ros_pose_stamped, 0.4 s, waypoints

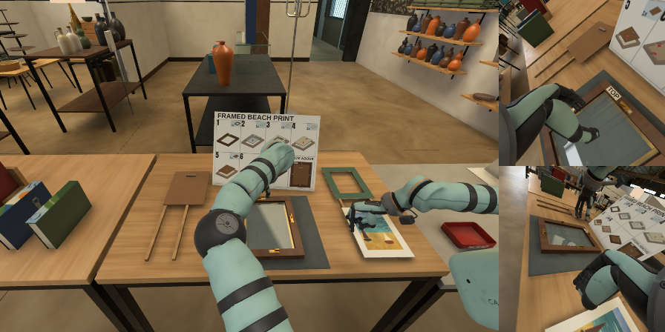R 504 -60 85, -17 27 -95, 82 57 1, 0, tips 18 37 68, 15 40 104, 5 37 62. L 670 186 99, 13 -32 -94, -13 -94 31, 45, tips 12 -11 104, 18 -68 105, 3 -68 105. Base. Camera 135 325 632, 79 -16 -59, -19 -98 1
right_pose: {position: {x: 0.5039, y: -0.0604, z: 0.0853}, orientation: {x: -0.455, y: -0.875, z: -0.083, w: 0.143}}
right_gripper: {position: 0.0000}
right_thumb: {thumb_x: 0.0176, thumb_y: 0.0369, thumb_z: 0.0676}
right_index: {index_x: 0.0145, index_y: 0.0398, index_z: 0.1042}
right_middle: {middle_x: 0.0053, middle_y: 0.0366, middle_z: 0.0624}
left_pose: {position: {x: 0.6699, y: 0.1862, z: 0.0992}, orientation: {x: 0.983, y: -0.053, z: 0.075, w: 0.161}}
left_gripper: {position: 0.0450}
left_thumb: {thumb_x: 0.0124, thumb_y: -0.0109, thumb_z: 0.1043}
left_index: {index_x: 0.0178, index_y: -0.0685, index_z: 0.1051}
left_middle: {middle_x: 0.0029, middle_y: -0.0685, middle_z: 0.1054}
base: {forward: 0.0000, left: 0.0000, turn_left: 0.000}

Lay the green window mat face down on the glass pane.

right_pose: {position: {x: 0.5100, y: -0.0612, z: 0.0814}, orientation: {x: -0.455, y: -0.875, z: -0.082, w: 0.146}}
right_thumb: {thumb_x: 0.0182, thumb_y: 0.0373, thumb_z: 0.0679}
right_index: {index_x: 0.0139, index_y: 0.0398, index_z: 0.1041}
right_middle: {middle_x: 0.0053, middle_y: 0.0366, middle_z: 0.0623}
left_pose: {position: {x: 0.6763, y: 0.1853, z: 0.0943}, orientation: {x: 0.983, y: -0.052, z: 0.072, w: 0.160}}
left_gripper: {position: 0.0454}
left_thumb: {thumb_x: 0.0124, thumb_y: -0.0107, thumb_z: 0.1050}
left_index: {index_x: 0.0180, index_y: -0.0686, index_z: 0.1053}
left_middle: {middle_x: 0.0030, middle_y: -0.0682, middle_z: 0.1054}
base: {forward: 0.0609, left: 0.0016, turn_left: -0.175}
